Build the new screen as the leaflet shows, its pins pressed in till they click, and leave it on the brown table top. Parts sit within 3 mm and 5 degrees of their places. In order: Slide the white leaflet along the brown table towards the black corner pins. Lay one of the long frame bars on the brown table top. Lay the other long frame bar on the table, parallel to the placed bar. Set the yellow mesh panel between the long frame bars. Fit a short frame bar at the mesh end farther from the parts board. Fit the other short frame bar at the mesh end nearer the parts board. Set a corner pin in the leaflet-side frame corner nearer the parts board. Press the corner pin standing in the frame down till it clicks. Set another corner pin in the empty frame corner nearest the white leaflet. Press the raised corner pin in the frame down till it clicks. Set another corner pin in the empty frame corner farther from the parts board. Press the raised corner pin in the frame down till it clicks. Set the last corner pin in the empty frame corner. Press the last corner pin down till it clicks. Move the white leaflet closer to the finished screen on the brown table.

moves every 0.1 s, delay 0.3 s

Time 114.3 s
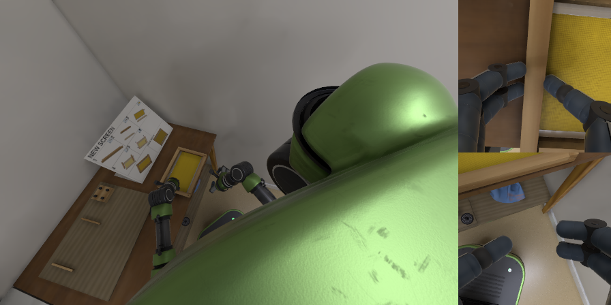C562 R484693317463582544553480582040t500471630i512528630m488528631e570640241 L423714305476597507529500596016t500517645i512483646m488484646e453654201 E463562

L500501501
hold
hold
L500500500
hold
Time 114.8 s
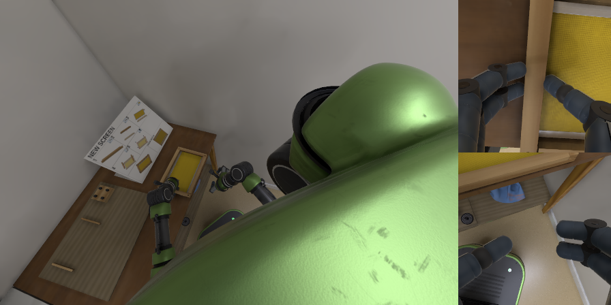C562 R484693317463582544553480582040t500471630i512528630m488528631e570640241 L423715305479598506529500596016t500517645i512484646m488484646e453654202 E463562

hold
Lt500498499i500502499m500502499
Lt500499500i500501500m500501500
Lt500501500i500498500m500499500
Lt500503500i500497500m500497500
Lt500504500i500496500m500496500
Lt500505500i500495500m500495500
Lt500504500m500496500
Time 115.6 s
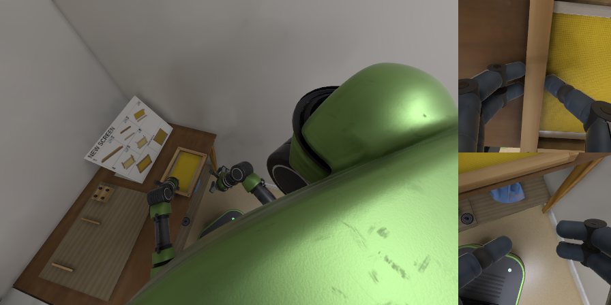C562 R484693317463582544553480582040t500471630i512528630m488528631e570640241 L423715306479598506529500596019t500518645i512482647m488483647e453654203 E463562

Lm500497500
hold
Lt500501500
L500496499
L500489499
L500481499
